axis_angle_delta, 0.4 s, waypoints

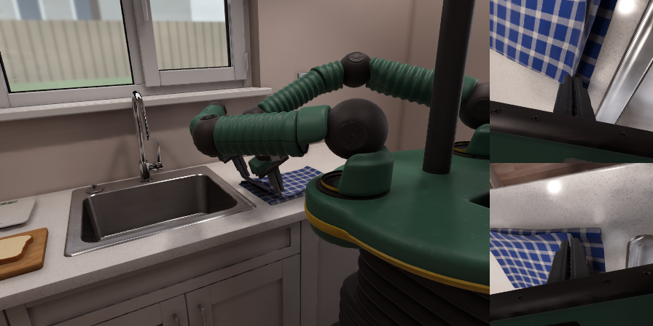R 442 129 959, 19 -39 -90, -4 91 -41, 3. L 633 157 956, 9 -40 -91, -4 91 -40, 3. Base. Camera -346 606 1339, 87 -40 -30, -43 -90 -5

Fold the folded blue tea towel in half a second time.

right position: 0.0 1.3 -1.8; rotation: -0.97 -0.19 0.17 2.4; gripper: 0.0
left position: -0.1 1.3 -1.8; rotation: -1.00 -0.07 0.00 2.1; gripper: 0.0
base: 0.0 0.0 0.0
